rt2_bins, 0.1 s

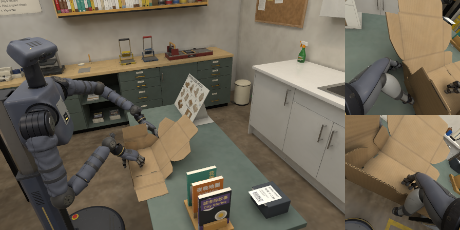R 399 -49 818, -2 12 -99, 100 0 -2, 76, tips 15 1 124, 21 91 126, 4 94 123, -12 86 122, -28 88 109. L 534 122 846, -25 -70 -67, -96 9 26, 96, tips 15 10 123, 21 -100 126, 4 -104 126, -13 -104 122, -28 -102 103. Base. Camera 390 -1094 1664, 22 86 -47, 96 -27 -6

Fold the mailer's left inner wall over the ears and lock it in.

0 128 128 128 128 128 128 58 128 128 128 128 128 128 128 128 128 128 128 128 128 128 128 125 126 131 120 120 126 14 127 126 128 128 130 127 128 130 128 128 130 128 128 130 129 128 128 128
